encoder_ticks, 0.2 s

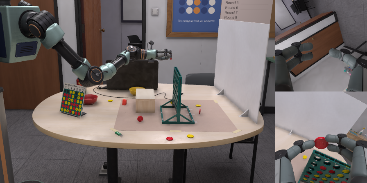R joints 27 22 82 -47 -52 125, 689 -568 316, 63 -77 -8, -68 -59 43, 23, tips 0 -22 130, 12 16 130, -12 20 131. L joints 40 33 119 1 -100 -1, 603 461 488, 76 50 -42, -57 19 -80, 32, tips 0 25 130, 12 -24 131, -12 -24 131. Torso joints 697. Base. Camera -770 -1266 570, 81 51 -28, 54 -84 0
2360,2300,2976,1511,1451,3476,23,0,-22,130,12,16,130,-12,20,131,2502,2421,3398,2056,907,2035,32,0,25,130,12,-24,131,-12,-24,131,697,0,0,2048

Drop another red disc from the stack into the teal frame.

2388,2294,2923,1472,1426,3602,8,0,-18,128,12,14,129,-12,15,128,2502,2421,3397,2056,907,2035,32,0,26,129,12,-23,131,-12,-24,131,697,0,0,2048
